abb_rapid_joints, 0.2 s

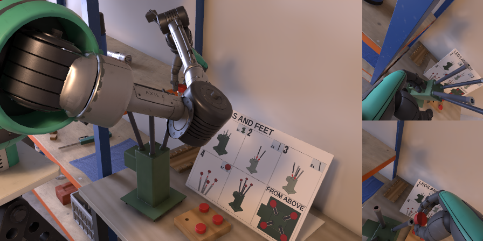R joints 59 23 -57 92 40 -88 63, 529 -28 413, -16 17 -97, 98 -11 -18, 24, tips 15 28 124, 24 66 125, 6 68 125, -10 43 56, -22 42 51. L joints -1 69 -37 116 66 -15 91, 393 160 300, 13 -94 -33, -79 -30 54, 44, tips 14 -17 124, 24 -76 125, 6 -76 125, -10 -40 66, -22 -39 59. Torso joints 439. Base. Camera -284 -741 897, 66 58 -48, 66 -75 1
T_ROB_R: MoveAbsJ [58.8,22.9,-57.4,91.9,40.4,-88.4,63.1], vmax, fine, tool0;
T_ROB_R: g_MoveTo 24.4;
T_ROB_R: Set_thumb [15.2,27.6,124.1];
T_ROB_R: Set_index [23.6,66.5,125.3];
T_ROB_R: Set_middle [6.0,67.5,125.1];
T_ROB_R: Set_ring [-9.8,43.2,55.6];
T_ROB_R: Set_little [-22.1,41.9,50.9];
T_ROB_L: MoveAbsJ [-0.8,69.5,-37.0,116.0,66.5,-15.0,90.6], vmax, fine, tool0;
T_ROB_L: g_MoveTo 44.2;
T_ROB_L: Set_thumb [14.5,-17.0,124.0];
T_ROB_L: Set_index [23.7,-76.2,125.3];
T_ROB_L: Set_middle [6.4,-76.1,125.0];
T_ROB_L: Set_ring [-9.8,-40.2,65.7];
T_ROB_L: Set_little [-21.7,-39.1,59.3];
Set_torso [438.5];
Set_base [0.0,0.0,0.0];

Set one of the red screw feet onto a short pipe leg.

T_ROB_R: MoveAbsJ [59.3,21.7,-57.6,90.7,40.2,-89.0,63.6], vmax, fine, tool0;
T_ROB_R: g_MoveTo 9.6;
T_ROB_R: Set_thumb [16.2,41.4,120.2];
T_ROB_R: Set_index [22.6,59.6,123.2];
T_ROB_R: Set_middle [6.0,61.1,122.6];
T_ROB_R: Set_ring [-9.9,42.7,55.7];
T_ROB_R: Set_little [-21.5,41.3,51.2];
T_ROB_L: MoveAbsJ [-0.8,69.4,-37.0,116.0,66.3,-15.1,90.8], vmax, fine, tool0;
T_ROB_L: g_MoveTo 43.9;
T_ROB_L: Set_thumb [14.6,-16.8,124.0];
T_ROB_L: Set_ring [-9.9,-40.4,65.3];
T_ROB_L: Set_little [-21.5,-39.1,59.3];
